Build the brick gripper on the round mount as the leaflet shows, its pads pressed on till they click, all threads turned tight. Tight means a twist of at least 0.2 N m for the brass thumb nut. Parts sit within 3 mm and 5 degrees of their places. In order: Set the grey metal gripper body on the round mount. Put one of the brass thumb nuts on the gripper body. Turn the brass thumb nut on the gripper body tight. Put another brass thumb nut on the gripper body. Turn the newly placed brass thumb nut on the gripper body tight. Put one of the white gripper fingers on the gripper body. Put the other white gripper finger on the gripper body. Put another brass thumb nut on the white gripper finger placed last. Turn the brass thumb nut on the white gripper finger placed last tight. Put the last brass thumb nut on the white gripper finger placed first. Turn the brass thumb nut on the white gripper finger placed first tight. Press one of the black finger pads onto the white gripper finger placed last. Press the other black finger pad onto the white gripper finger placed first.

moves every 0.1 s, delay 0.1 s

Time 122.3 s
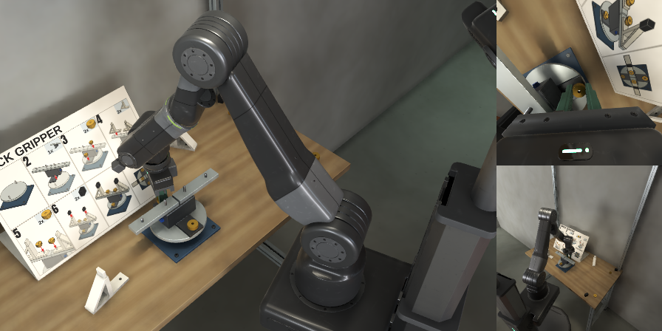C545 R448769483500600500470500595023e486633449

R502498500500533500508
hold
hold
hold
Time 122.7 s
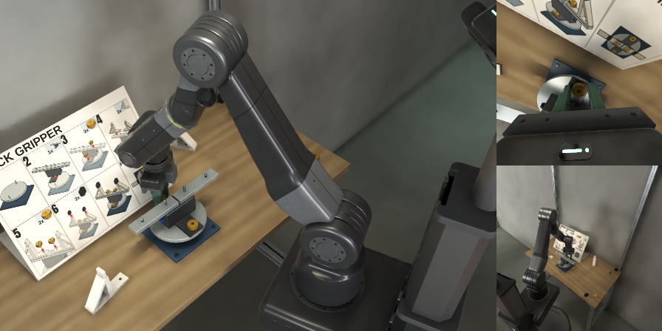C545 R448768484500600500519500598031e487633449

R500500500
hold
hold
hold
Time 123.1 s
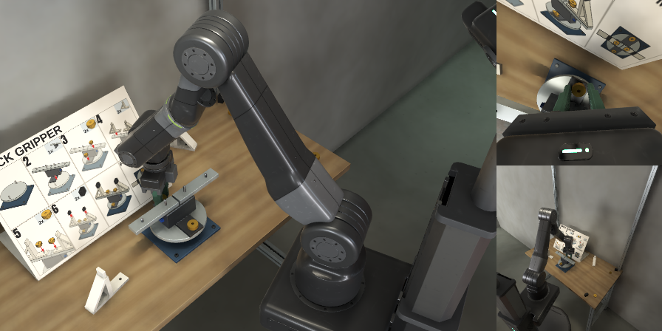C545 R448768484500600500519500598031e487633449

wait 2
R501500499500477500500
R501500499500453500500
R501499500500445500500
R501499500500444500500
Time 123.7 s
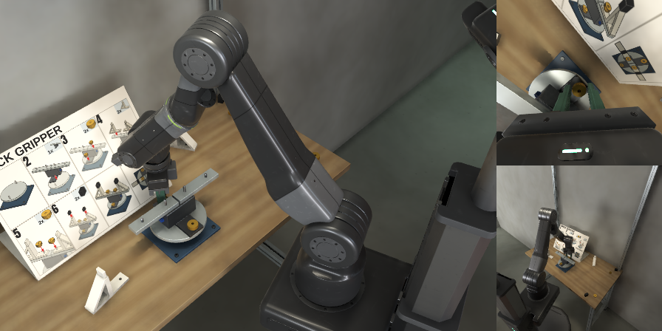C545 R448768484501600500475500597031e486633449

R500499500500444500500
R500499499500444500500
R501499499500444500500
R501499500500444500500
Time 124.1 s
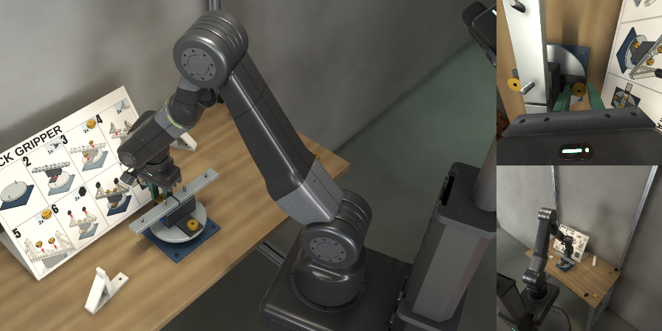C545 R448768484501600500411500545031e486633449

R501500500500444500500
R501500500500444500500
R501499500500444500500
R500499500500444500500
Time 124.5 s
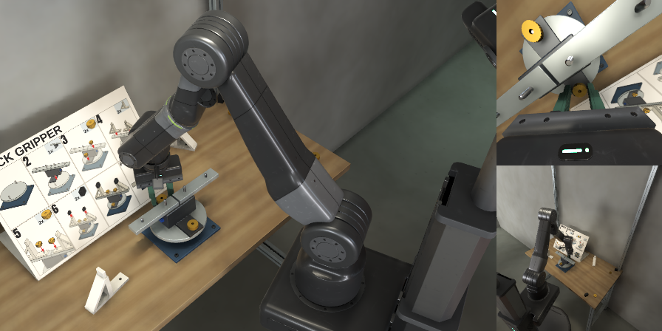C545 R448768484500600500407500463031e487633449

R500499499500445500500
R501500499500445500500
R501499500500444500500
R501499500500444500500
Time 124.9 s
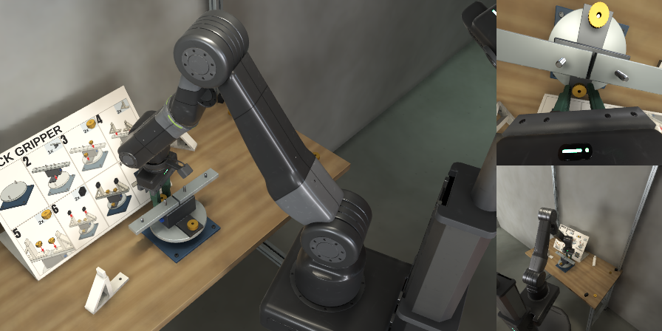C545 R448768484500600500466500406031e487633449

R501499500500444500500
R501500499500444500500
R501500499500444500500
R501499500501444500500
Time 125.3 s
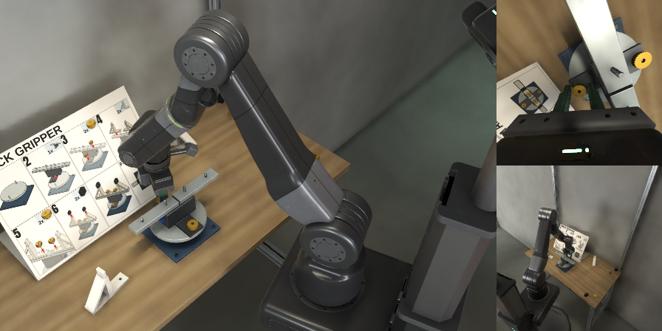C545 R448768484500600500538500408031e487633449

R501499500501444500500
R501499499500444500500
R500500500500444500500
R500500500500444500500
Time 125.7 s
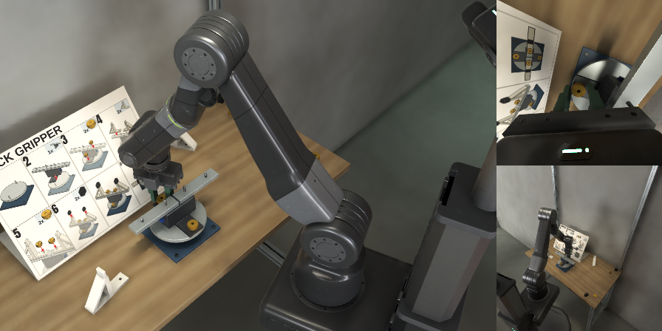C545 R448768483500600500595500467031e487633449

R501499500500444500500
R501499499500448500469
R501499499500468500500
R501500500500489500500
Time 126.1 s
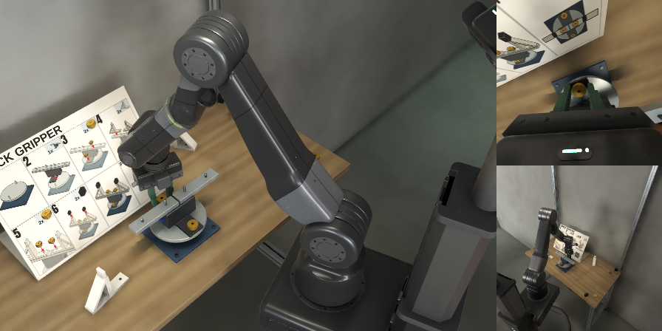C545 R448768484500600500585500552031e487633449

hold
R501499500
hold
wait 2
R501499500500523500500
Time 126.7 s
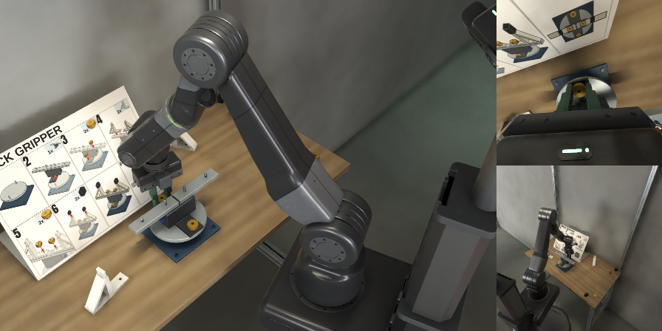C545 R448768484500600500583500556023e486633449

R501499500500547500500
R501499500500555500500
R501499500500556500500
R501499500500556500500
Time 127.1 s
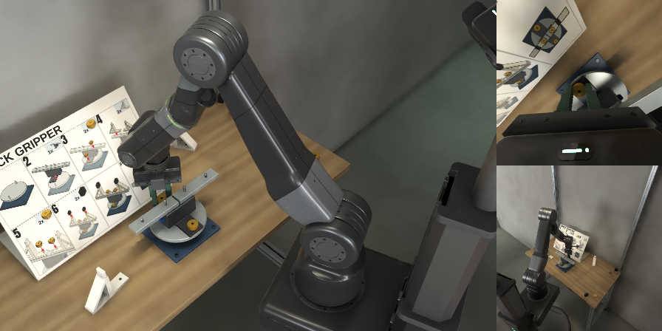C545 R448768484500600500600500504023e486633449

R501499500500556500500
R501499500500556500500
R501499500500556500500
R501499500500556500500
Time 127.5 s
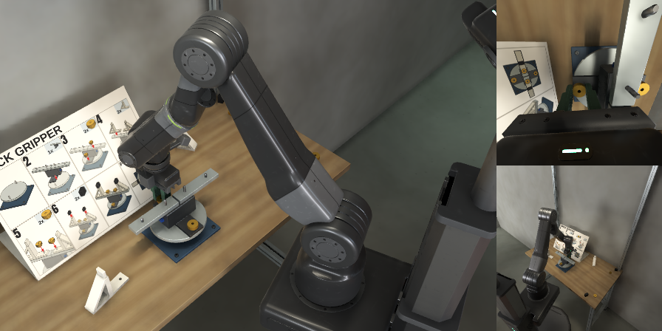C545 R448768484500600500569500428023e486633449

R501499500500556500500
R501499500500556500500
R501499500500556500500
R501499500500556500500
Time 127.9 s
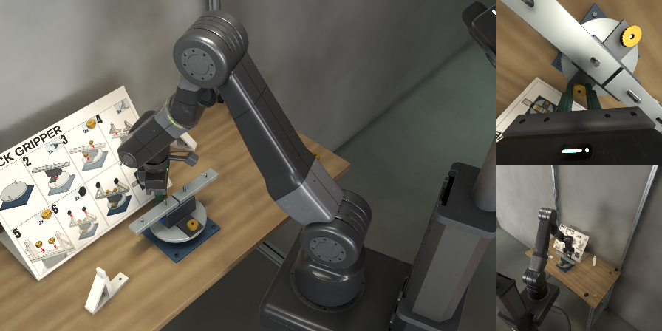C545 R448768483500600500491500400023e486633449

R501499500500556500500
R501499500500556500500
R501499500500556500500
R501499500500556500500
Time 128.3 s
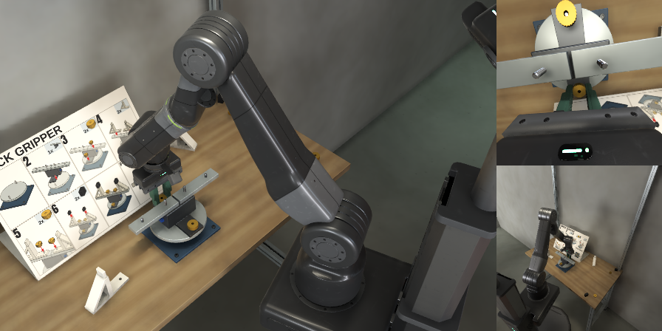C545 R448768483500600500420500440023e486633449

R501499500500556500500
R501498500500556500500
R501498500500556500500
R501498500500556500500
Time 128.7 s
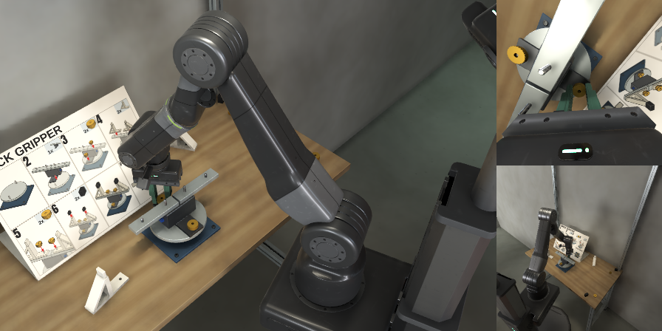C545 R448769483500600500402500520023e486633449

R501498500500556500500
R501498500500556500500
R501498500500556500500
R501498500500556500500
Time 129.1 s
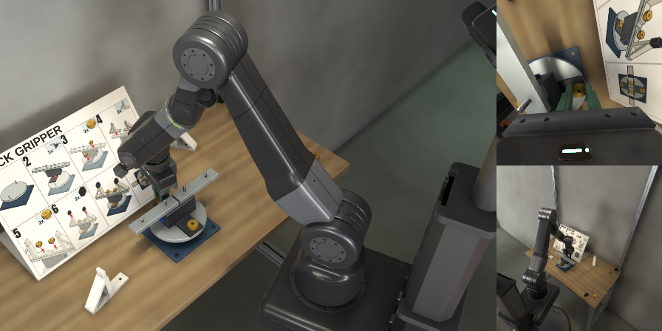C545 R448769483500600500450500587023e486633449

R501498500500552500510
R501498500500533500508
hold
hold
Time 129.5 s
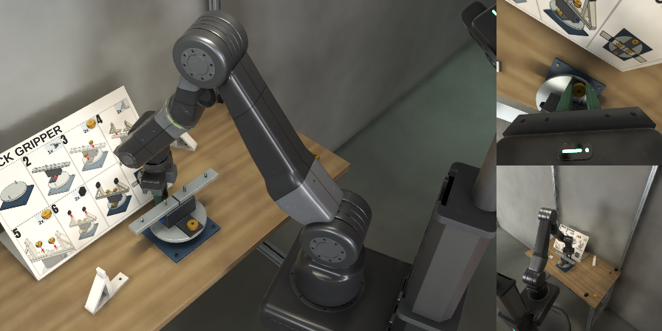C545 R448769484500600500518500598023e486633449

hold
hold
hold
hold
R501500500500477500500
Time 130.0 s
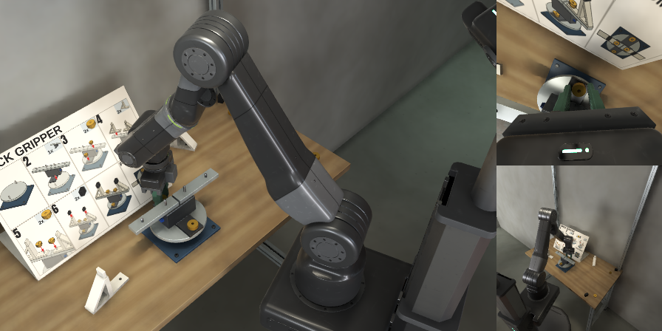C545 R448768484500600500519500598031e487633449

R501500500500453500500
R501499499500445500500
R501499499500444500500
R501499500500444500500
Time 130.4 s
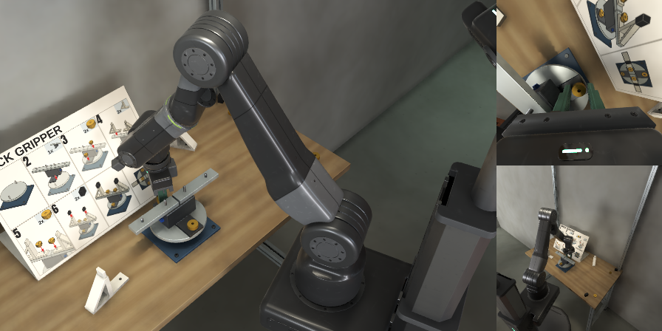C545 R448768484500600500455500589031e486633449

R501500500500444500500
R501499500500444500500
R501499499500444500500
R501499499500444500500
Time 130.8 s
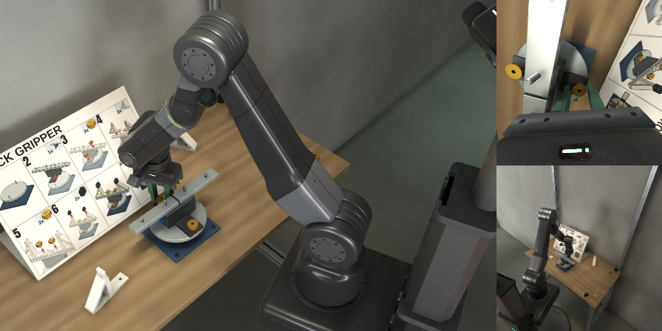C545 R448768484500600500403500526031e486633449

R501500500500444500500
R500500500500444500500
R500499500500444500500
R501499499500444500500
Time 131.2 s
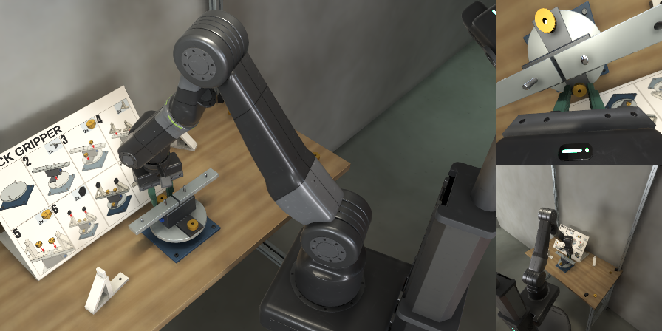C545 R448768484500600500417500444031e486633449

R501499500500444500500
R501499500500444500500
R501499500500445500500
R501500499500445500500
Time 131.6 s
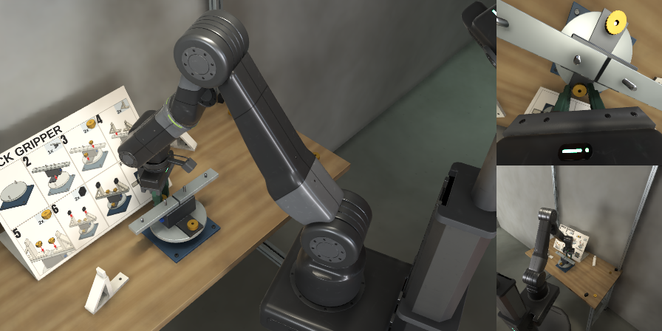C545 R448768484500600500486500401031e487633449

R501500499500444500500
R501499500501444500500
R501499500501444500500
R500499499500444500500
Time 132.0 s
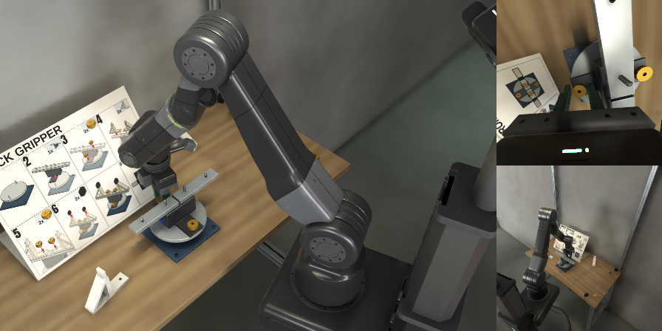C545 R448768484500600500565500424031e487633449

R500500500500444500500
R501500500500444500500
R501499500500444500500
R501499499500444500500
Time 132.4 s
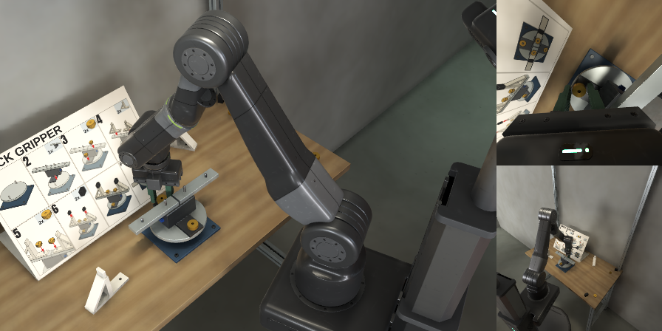C545 R448768484500600500600500498031e486633449

R501499499500448500469
R501499500500468500500
R501499500500489500500
R501500500500498500500
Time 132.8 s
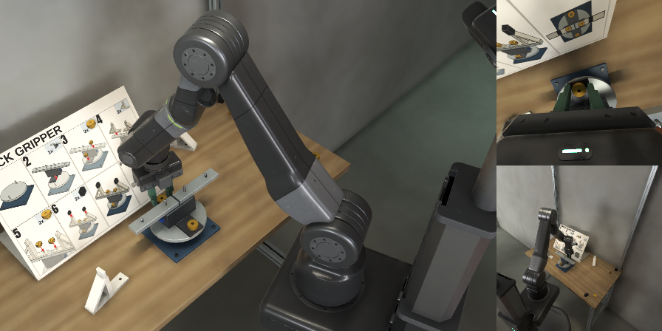C545 R448768484500600500583500555031e487633449

hold
hold
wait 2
R501500500500524500500
R501500500500548500500
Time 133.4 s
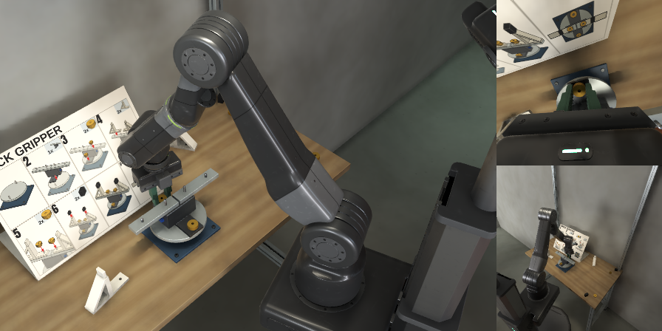C545 R448768484500600500583500556023e486633449

R501500500500556500500
R501500500500556500500
R501500500500556500500
R501500500500556500500
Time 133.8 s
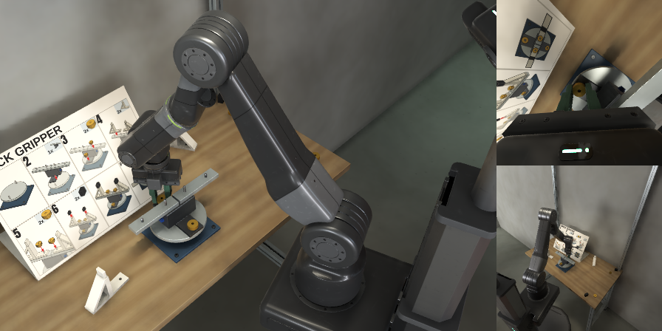C545 R448768484500600500600500492023e486633449

R501499500500556500500
R501499500500557500500
R501499500501557500500
R501499500501556500500
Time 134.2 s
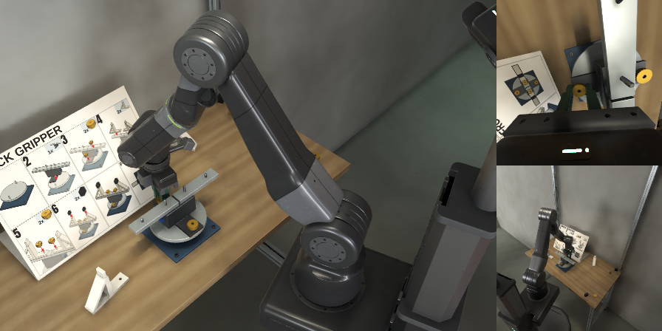C545 R448768484500600500551500414023e487633449

R501499500500556500500
R501499500500556500500
R501499500500556500500
R501499500500557500500
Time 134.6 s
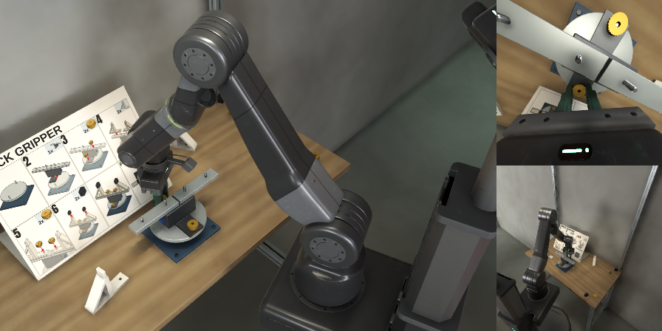C545 R448768483500600500469500405023e486633449

R501499500500557500500
R501499500500556500500
R501499500500556500500
R501499500501557500500
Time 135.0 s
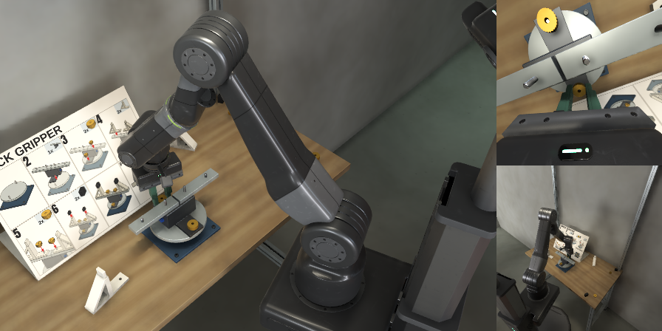C545 R448768483500600500408500461023e486633449

R501499500501557500500
R501499500500556500500
R501499500500556500500
R501499500500553500500
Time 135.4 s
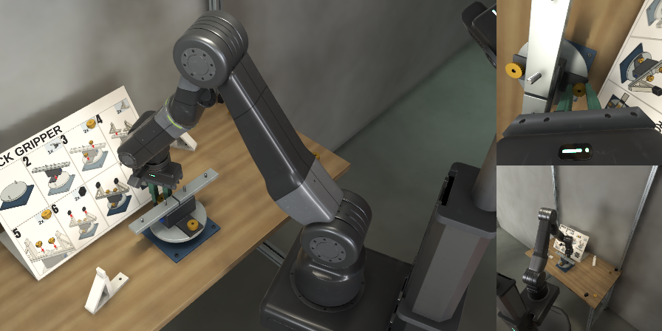C545 R448768483500600500410500543023e486633449

R501499500500534500500
R501499500500513500500
hold
hold
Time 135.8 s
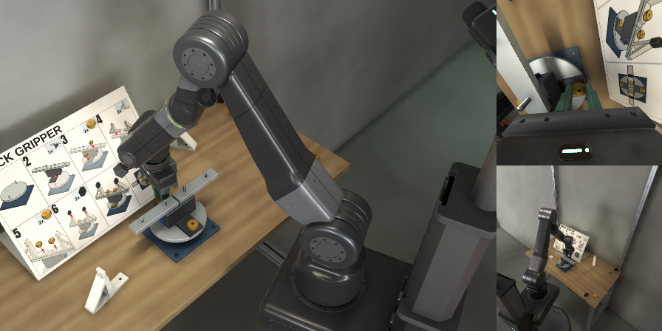C545 R448768484501600500442501581025e486633449

R501499500500501501510
hold
hold
hold
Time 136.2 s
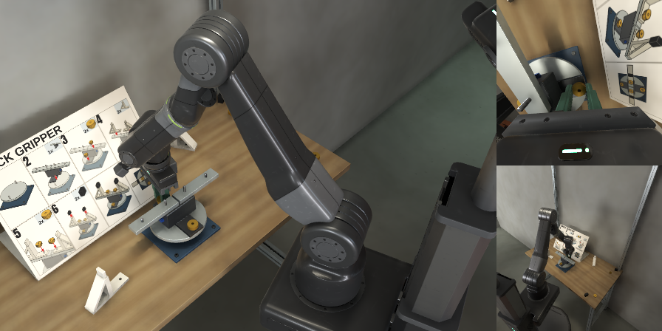C545 R448768484500600500442500581024e487633449

hold
hold
R500499499
R500495499
R498489498
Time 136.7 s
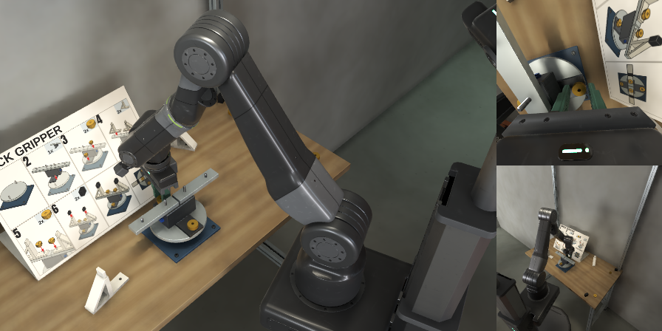C545 R448768484500600500442500582034e487633449

R490478495501498500500
R479470489500497500521
R467468480500495500500
R458472472500493499500
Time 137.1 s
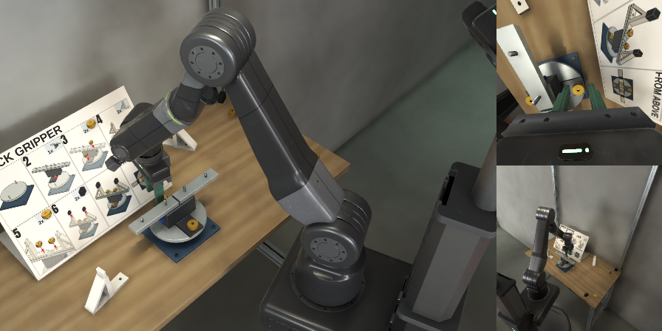C545 R443760481500600500440500580034e490629445

R457480464500492499500
R461489459500492500500
R470495454500492501500
R478498450499492501500
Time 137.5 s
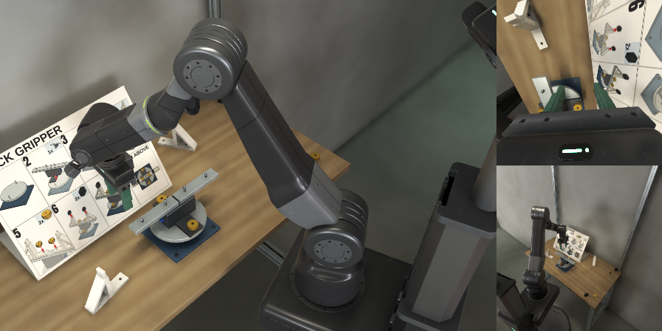C545 R424751467501600501432500573055e486630437

R488500445499491500500
R496502443500491500500
R504508445500492501500
R509513451499494501500
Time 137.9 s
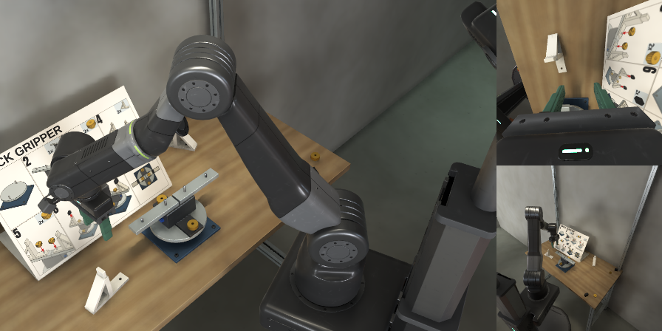C545 R418751443501600501423500563055e484630425

R509513464499496500500
R507510478499497500500
R504505490
hold
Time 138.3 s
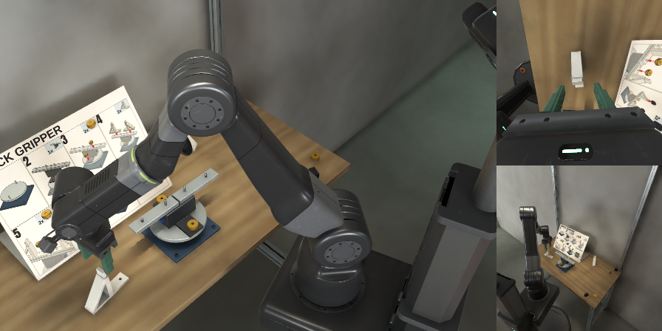C545 R421757427500600500418500558055e484631417

hold
R502499501500500500500
hold
R500502499
R499507499500501500500
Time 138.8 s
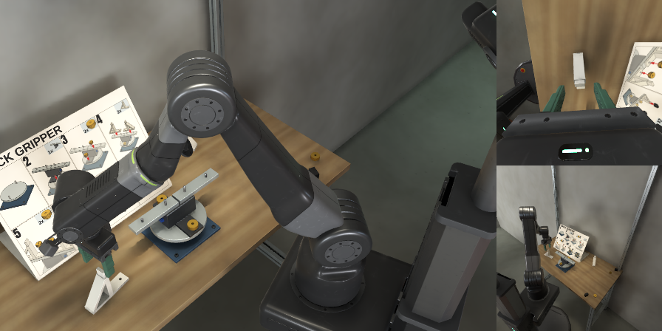C545 R421757426500600500418500557055e484631417

R500515499
R501521500
R501528500
R501532501
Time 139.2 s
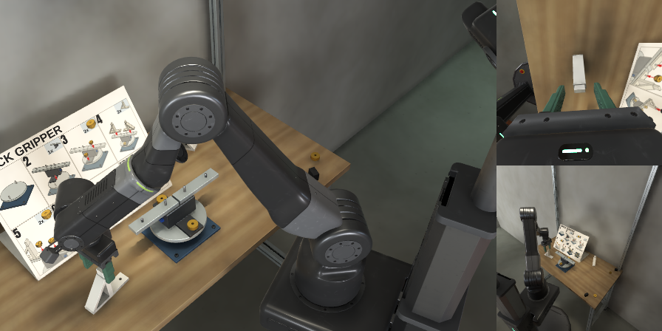C545 R420763426501600500419500558055e480634416

R501530501
R502524500
R502516500
R501509500
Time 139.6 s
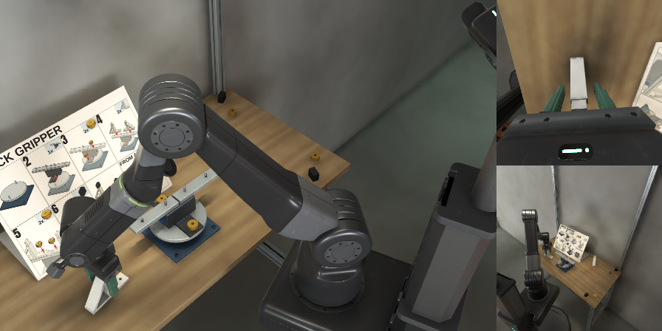C545 R420776426501600500419500558055e472641415

R501503501
hold
hold
R501499500500500501460
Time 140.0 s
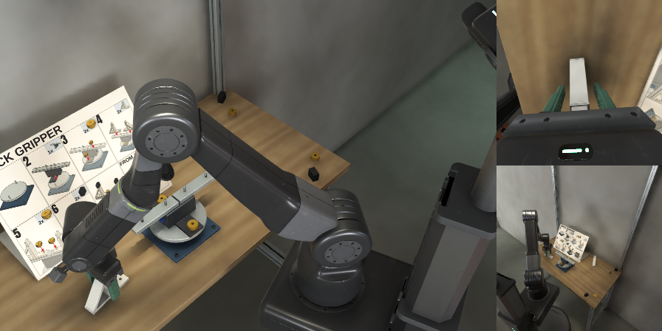C545 R420779426500600500419500558055e470643415

R501500500500500500460
R501499500500500500460
hold
R501499500500500500460
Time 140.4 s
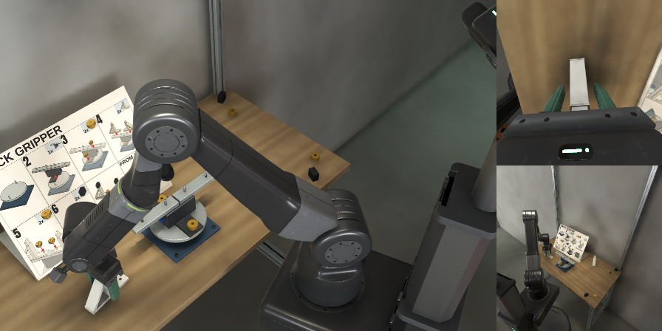C545 R420779426500600500419500558047e470643415

R501500500500500500473
hold
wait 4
R505494504
R510488509500501500500
